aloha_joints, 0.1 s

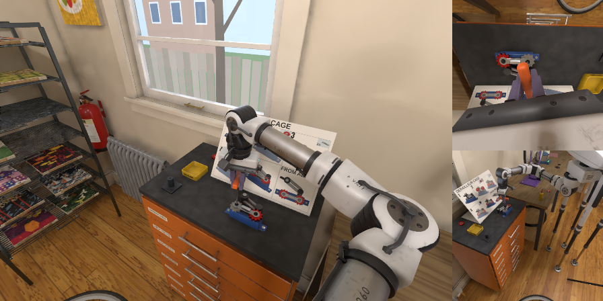R joints 63 96 -80 99 -82 99 -118, 739 -115 146, 1 1 -100, 43 90 1, 15. Torso joints 687. Base. Head -8 33. Camera 258 -12 594, 83 -12 -55, -14 -99 0
[1.101, 1.679, -1.391, 1.725, -1.430, 1.719, -2.051, 0.14, 0.687, 0.000, 0.000, 0.000, -0.138, 0.577]

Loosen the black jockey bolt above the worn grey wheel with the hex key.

[1.100, 1.690, -1.394, 1.721, -1.423, 1.722, -2.341, 0.00, 0.687, 0.000, 0.000, 0.000, -0.138, 0.578]
